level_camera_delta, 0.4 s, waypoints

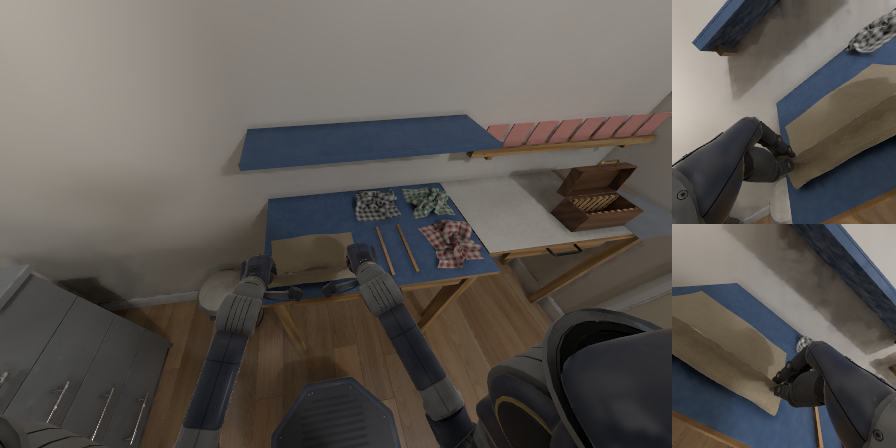R 50 589 354, -5 95 30, -14 -30 94, 0, tips 14 39 125, 24 48 125, 5 49 126, -10 43 56, -22 42 51. L -189 588 320, -4 95 30, 14 30 -94, 0, tips 15 -40 126, 24 -50 126, 6 -51 126, -10 -43 56, -22 -42 51. Base. Head -9 49. Camera 1442, 0 75 66, 100 0 0

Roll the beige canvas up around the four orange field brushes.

R500499505495500499500t502519493i498493497m500491495r499500500l501499500 L499500505495500499500t502481493i497508497m499508496r500500500l501501501 B500500500 E499500
